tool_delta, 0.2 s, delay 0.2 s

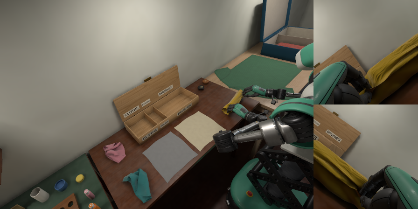R 559 854 977, -59 71 39, -59 -71 39, 0, tips 15 46 122, 21 57 125, 4 56 125, -13 52 122, -27 54 110. L 411 854 834, -35 72 60, 38 69 -61, 0, tips 15 -45 122, 21 -57 125, 4 -55 124, -12 -52 122, -27 -54 109. Base. Camera 1692, -10 65 75, 99 15 0

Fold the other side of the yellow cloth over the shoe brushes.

R500493501500500500516t500486503i499503500m500504500r500508500l500509500 L501506501501500500517t500514502i500496500m500494501r500492500l499491500 B500500500
